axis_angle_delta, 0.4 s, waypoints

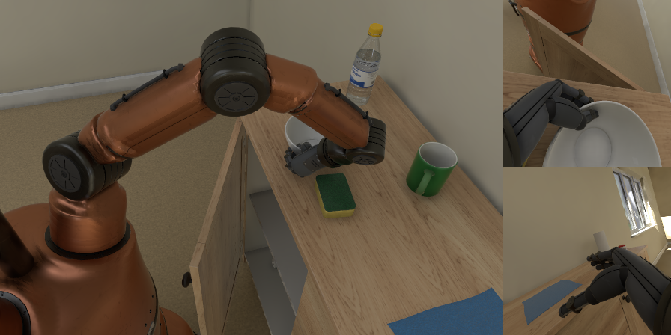R 518 1 968, 51 84 -19, 84 -44 33, 81, tips 13 -10 103, 18 89 104, 3 90 105, -11 90 102. L 297 493 888, -54 69 -48, 37 71 60, 0, tips 13 -34 103, 19 -42 104, 4 -45 104, -11 -44 101. Camera 502 -141 1548, -30 61 -74, 88 47 3

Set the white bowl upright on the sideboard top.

right position: 0.0 0.0 0.0
left position: 0.0 0.1 -0.3; rotation: 0.58 -0.81 0.08 0.5; thumb: 1.0 -2.6 -1.5; index: -0.3 1.3 -0.7; middle: 0.0 0.8 -0.4; ring: 0.1 0.8 -0.5
